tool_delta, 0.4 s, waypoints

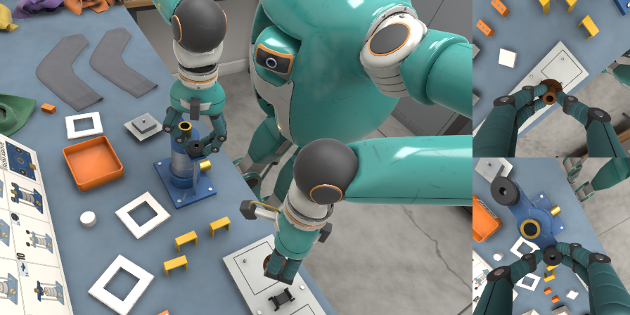R -21 457 429, 1 100 1, 100 -1 -2, 20, tips 0 -19 144, 12 16 145, -12 21 146. L 134 507 231, 0 100 0, 30 0 95, 12, tips 0 15 145, 12 -14 146, -12 -14 146. Base. Camera 629, 9 75 66, 99 -12 0

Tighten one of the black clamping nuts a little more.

R498500499501499544482t500529485i500483493m500472488 L500499500500500500488t500486494i500512495m500511496 B500500500
